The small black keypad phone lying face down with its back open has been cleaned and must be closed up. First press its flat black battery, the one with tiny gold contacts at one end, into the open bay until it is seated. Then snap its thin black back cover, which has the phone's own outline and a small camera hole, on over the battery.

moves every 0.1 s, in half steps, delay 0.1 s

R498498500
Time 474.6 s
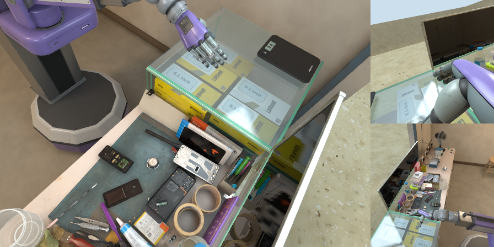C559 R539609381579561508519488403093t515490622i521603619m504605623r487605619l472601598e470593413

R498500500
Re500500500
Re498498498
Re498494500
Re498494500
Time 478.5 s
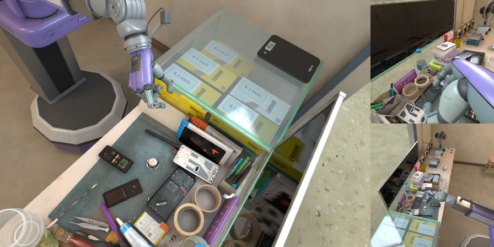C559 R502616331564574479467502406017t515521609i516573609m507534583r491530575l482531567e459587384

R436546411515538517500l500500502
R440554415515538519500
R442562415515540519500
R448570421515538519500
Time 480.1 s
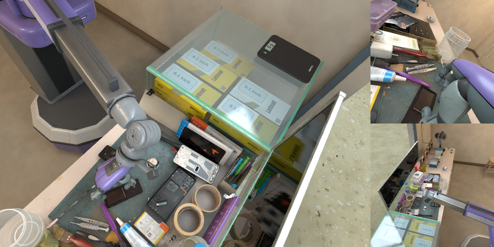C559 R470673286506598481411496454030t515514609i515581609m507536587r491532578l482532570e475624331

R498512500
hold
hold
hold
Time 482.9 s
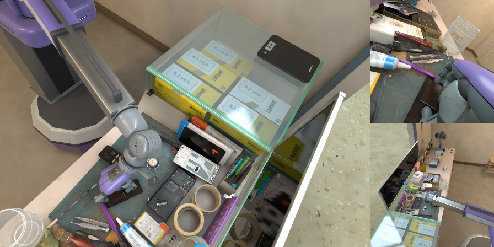C559 R470683286504598483411496454030t515514608i515581609m507536587r491532578l482532570e475633330

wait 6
R500502502
hold
R498504502
Rt499499500
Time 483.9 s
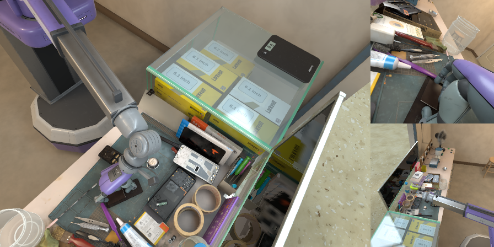C559 R470683286504598483411496454030t516514608i515582609m507536587r491532578l482532570e475633330

R498502500
Rt499499501
hold
Rt501504499i501497496
R500506502t501506498i501495496
hold
R498504500t500505498i500496499
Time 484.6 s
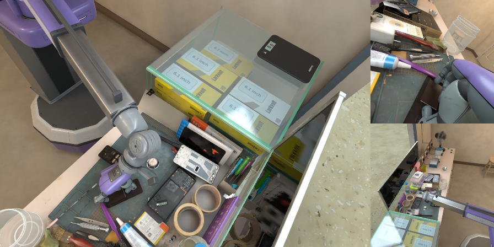C559 R470683286504598483411496454026t516516607i516579606m507536587r491532578l482532570e475633330

Rt500504498i500496500
R498502500t500502500i501497499m500500499r500499499l501500500
Rt500504499i501494498m500499496r500499496l501500497
Ri501493498m500498496l502499496
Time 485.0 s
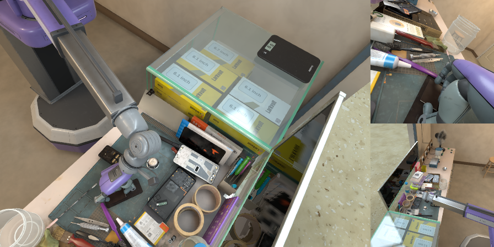C559 R470684286504598483411496454023t517519606i516578606m507536587r491532578l482532570e475634330

Rt500505499i501492498m500498496r500499496
Ri501493498m500498496r500499496l502500496
R498494504500496500500m500498496r500499496l502499496
R498486508500490500500m500499496r500499496l501499496
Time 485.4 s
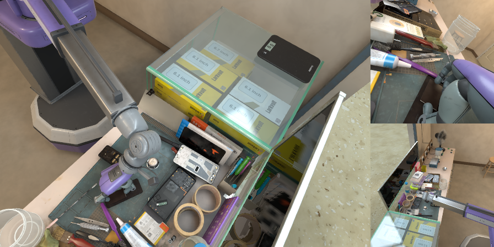C559 R470684286504598483411496454022t517519606i516578605m507533581r492530574l483531565e475634330

R497482512500480500500t499505499m500499496r500499496l501499496
R497482514500470500500m500499496r500499496
R497482518500460498500m500499496r500499496l500500497
R495482522500452498500m500499496r500499496
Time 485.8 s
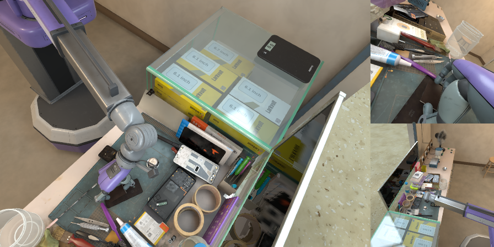C559 R470681288507598484419496442021t516519606i516578605m507532576r492529570l484530560e472632334

R495484526498442498500
R495484528498436498500i501493498m500500497r500500496l500501499
R495484530500432498500
R495484532500428498500
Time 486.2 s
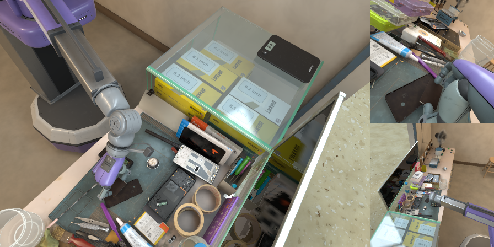C559 R470679293513598488447496415021t516519606i517577605m507531572r492528566l483530558e461629344

R494486534500426498500m500501498r500500497l501500500
R494486534500424498500
R496488534500426498500
R496490534500426498500
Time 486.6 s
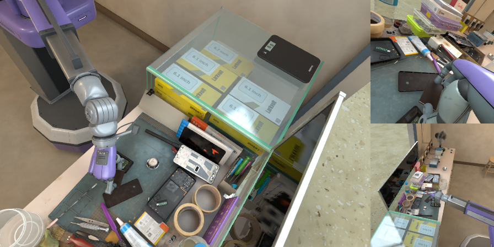C559 R469676300517598496493497400021t516519606i517577605m507532570r492528564l483531557e447627350

R496492534502426498500
R497492532502426498500
R497492530502426498500
R499494530502428498500
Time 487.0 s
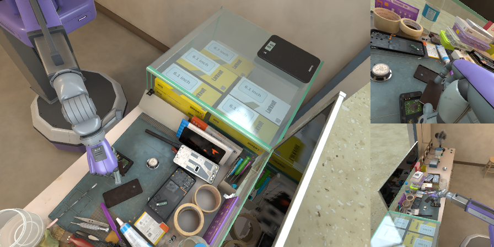C559 R469675306517598504539497408021t516519606i517577605m507532570r492528564l483531556e435626350

R499496528502434498500
R499498526502442500500
R499500522504450500500
R499502518504458500500
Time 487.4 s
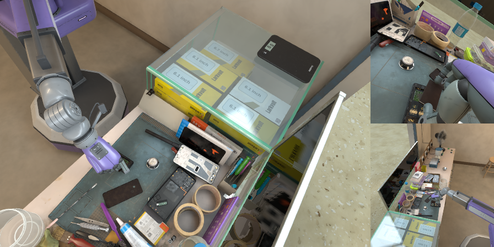C559 R469674312514598511573497432021t516519606i517577605m507532570r492528564l483531556e428625345

R499506514502468498500
R499508512502478498500
R500508508
R500504504502496500500
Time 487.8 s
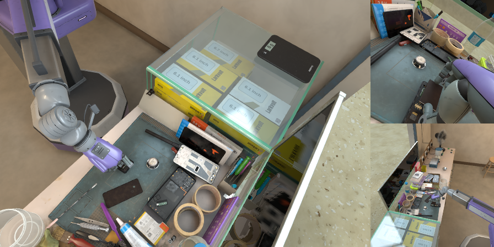C559 R469676314512598515585498447021t516519606i517577605m507532570r492528564l483531556e427626341

hold
Rt501505499
hold
R498500500500498502500
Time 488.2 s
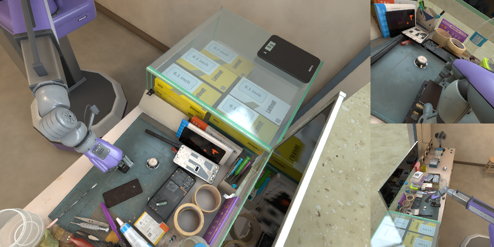C559 R469676314512598516585498448021t516519606i517577605m507532570r492528564l483531556e427627341

R498504500502498502500
R498508502502496504500
R498510502504496504500
R498510502502496504500
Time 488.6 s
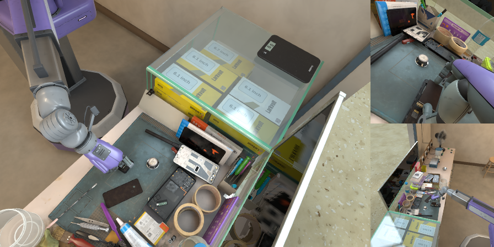C559 R468677314510598517586500450021t517518607i517577605m507532570r492528564l483531556e427627340

R498510500
R498510500500498502500
R498510500
R498510502
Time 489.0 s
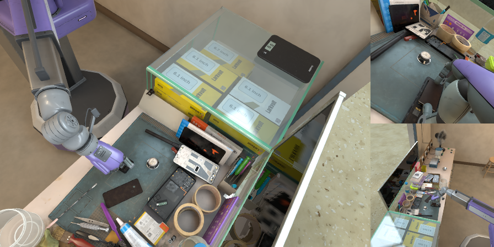C559 R468680314508598518587502451021t517518607i517577605m507532570r492528564l483531556e428628339

R498508502
hold
R500504500
R500504500
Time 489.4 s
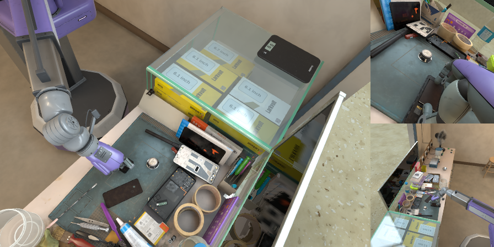C559 R468681315507598518587502451021t517518607i517577605m507532570r492528564l483531556e428630339

R500498500
hold
hold
hold
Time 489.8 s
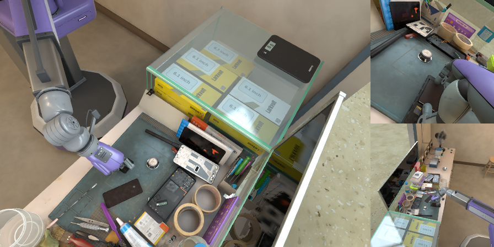C559 R468681314507598518587502451021t517518606i517577605m507532570r492528564l483531556e428630339

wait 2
Rt500506498i500495499
Rt500503499i500497499r500500499
Rt500499500i501500500r500500499l500500499
Ri501500500r499500500l499500500
Rt500498501i500501500r499500500l500500501
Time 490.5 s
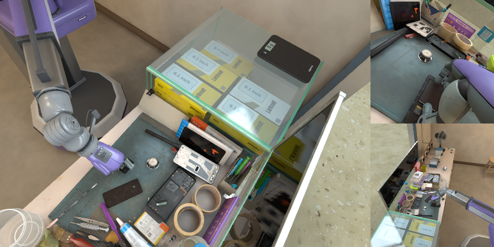C559 R468681314507598518587502451022t517518606i517577605m507532570r492528564l483531556e428630339

Ri499502500r500500501l500500501
Rt499497501i499503501r501500500l501500500
Rt499495502i499503502
Rt499495502r500500499
Rt499495502
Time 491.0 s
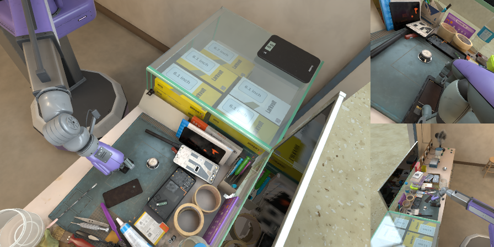C559 R468681314507598518587502451026t517515607i516580607m507532570r493528565l483531556e428630339

R498500502t499496502i500500501
R498496502i500500501
R498494502
R496490502
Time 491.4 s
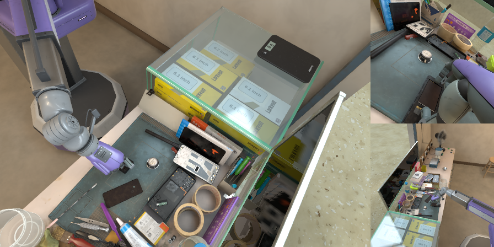C559 R468681315507598518587503451029t516512609i516581608m507532570r492528565l483531556e428629339

R494488504500500500500
R486488509502500502500t500502499m500501506r500500503l500500505
R475494515504500504500t500503498m500502509r499501506
R469498519504500506500m500502509l500501510
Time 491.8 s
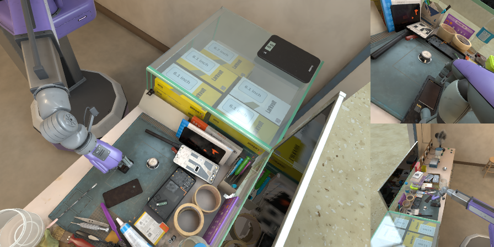C559 R466679316506598518587504451030t516512609i516581608m507533573r492528566l483530558e427628339

R469502519504500508500m500503509r499502508l500501506
R477500515504500506500m500502507
R486500507m500501506r500502504l500500505
Rm500501504r500501503l500500504
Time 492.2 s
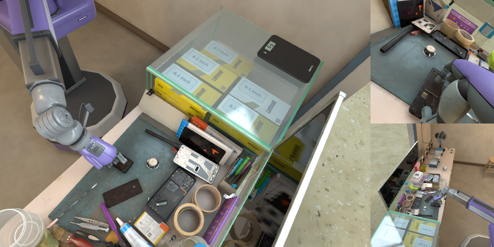C559 R461679319502598521587508451029t516514608i516581608m507536583r491530575l483531565e424627342

Rl500501505
Rl500501502
Rl500501502
hold
R500502502
R500504502
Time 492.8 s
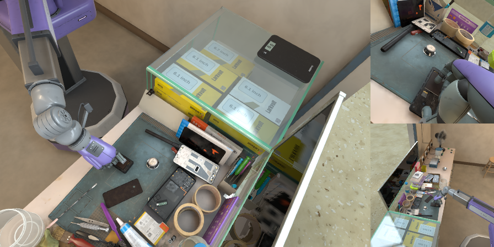C559 R461679319502598521587509451030t516514608i516581608m507537586r491531578l482532570e424627341

R500508502
R498508500
R498510500
R498512500
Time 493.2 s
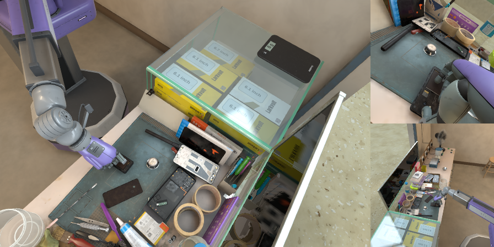C559 R461680319503598521587508451030t516514608i516581607m507537586r491531578l482532570e424628342

R498514502i499501501
R498518502
R498520502i499502502
R500500500500500500500i499502503
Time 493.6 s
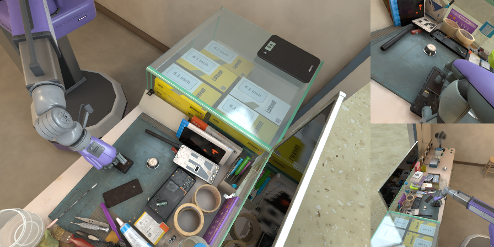C559 R461681319504598520587507451029t516514608i516580606m507537586r491531578l482532570e423629342

R498498500502500502500i499503504
hold
hold
Ri499504502
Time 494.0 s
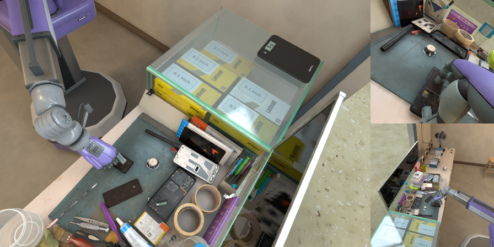C559 R461680319504598520587507451029t516514608i516580609m507537586r491531578l482532570e423628342

hold
R498502500
R498492496502502504500i499504501
R499482486500506504500
R501474472498512502500
R504472458496520500500i500499499
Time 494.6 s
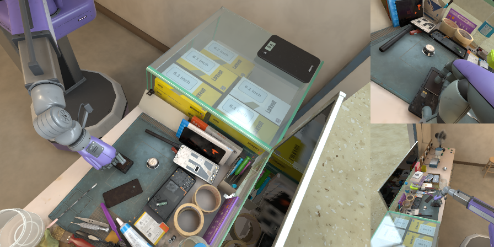C559 R461679318503598520586508450031t516514608i515583610m507537586r491531578l482532570e424627341

R505478444494528502500i501498498
R505482430492534502500
R506490422490538502500i500499499
R506494416490542502500
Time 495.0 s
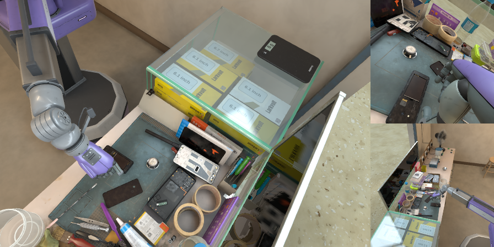C559 R462675308505598517577507436030t516514608i516582608m507537586r491531578l482532570e426623337

R506502418490542504500
R506506422490538504500
R505514436492532504500
R504520448494528504500
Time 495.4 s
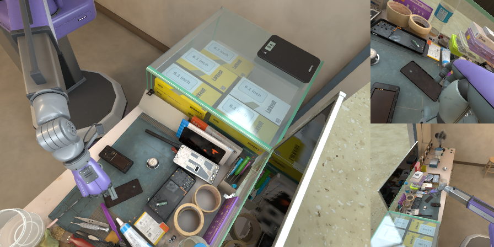C559 R463675292507599510557504418030t516514608i515582608m507537586r491531578l482532570e430623331

R504526464496520504500
R501526478496510502500
R500516492
hold
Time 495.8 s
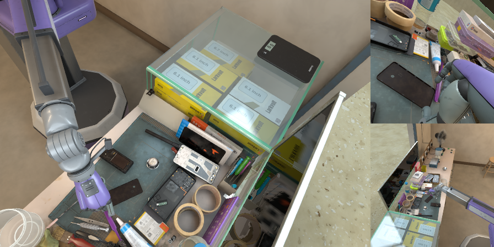C559 R464679284506600506546503411030t516514608i515582608m507537586r491531578l482532570e434627326

hold
hold
R498500502
R498504502
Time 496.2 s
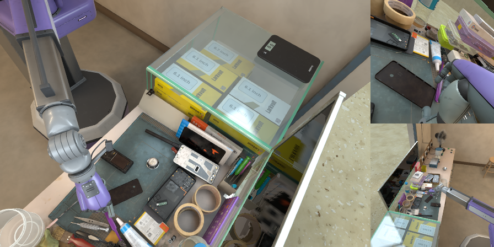C559 R464680283506600505545502411030t516514608i515582608m507537586r491531578l482532570e434628327

R498508502498502498500
R498510502
R498512502
R498512500500500498500
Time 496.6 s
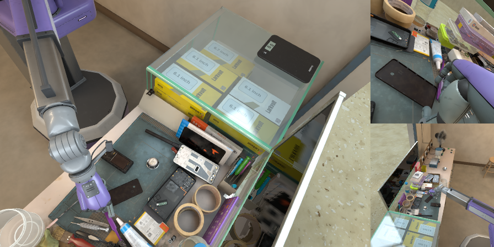C559 R464682284507600504545501411030t516514608i515582608m507537586r491531578l482532570e434630327

R498510500
R500508500
R500506502
R500506502
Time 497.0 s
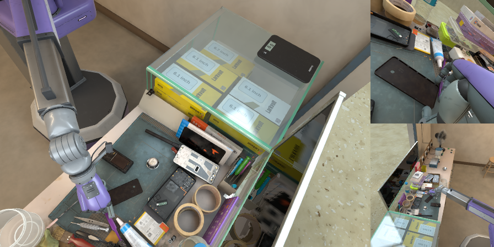C559 R464684283508600504545501411030t516514607i515581608m507537586r491531578l482532570e434632327

R500498502
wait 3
Ri500499500
hold
Rt501504499i501497497
R498502502t501506498i501495497
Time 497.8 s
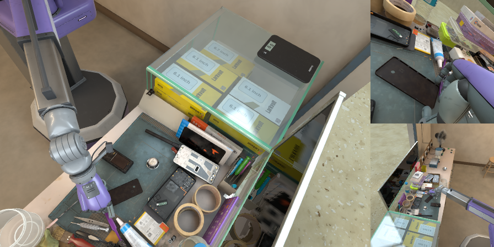C559 R464684283508600505545501411030t516514607i515581608m507537586r491531578l482532570e434632327

R498504502i501495498
Rt500504498
R500502500t499502500
Rt500504500i501496499m500498496r500499496l501500497
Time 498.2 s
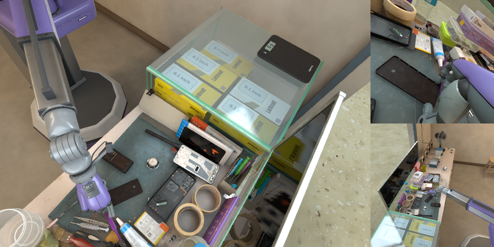C559 R464684284508600504545501411023t517519606i516578605m507537586r491531578l482532570e434632327

Rl501499496
Rt500505499m500498496r500499496
Ri500497499m500498496r500499496l501499496
Rm500498496r500499496l501500496
R500494500m500499496r500499496l501500496
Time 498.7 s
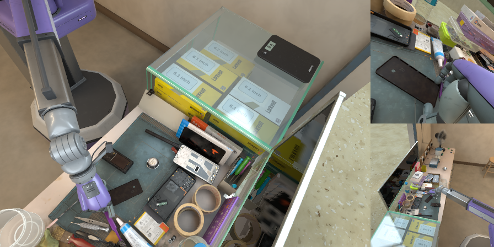C559 R464684284508600504545501411021t516519606i517576604m507534582r492530574l483531565e434632327

R500484500m500499496r500499496l501500497
R500470500i500496500m500499496r500499496l501500497
R500458502498500502500
R500452502496498508500t500504499m500500497r500500496
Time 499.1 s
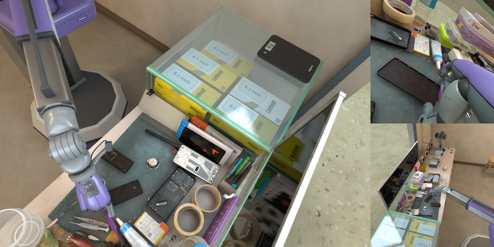C559 R464681284507600505545501411020t516520606i516576605m507532576r492529569l484531560e434630327

R502454502491494514500
R504460500489492522500
R508462500485490525500
R512462503483490529500
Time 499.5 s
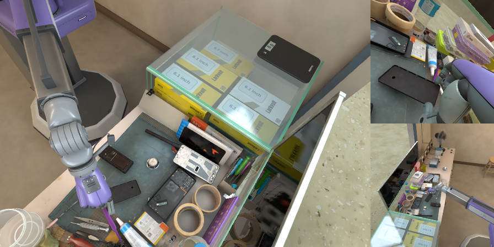C559 R464673283497600499548500412020t516520606i516576605m507533574r492529567l484531559e437623329

R514462505481488531500
R516462505480488533500i501495498m500500499r500500497
R518464505478488533500
R520468505478488533500
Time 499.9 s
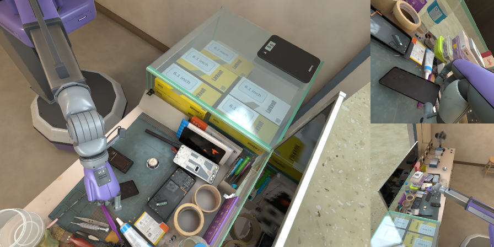C559 R466666283477596486554500416020t516520606i516576605m507533573r492529567l484531559e445617333

R520470505477488531500
R520472505477486531500
R518474505475486531500
R518476505475488531500
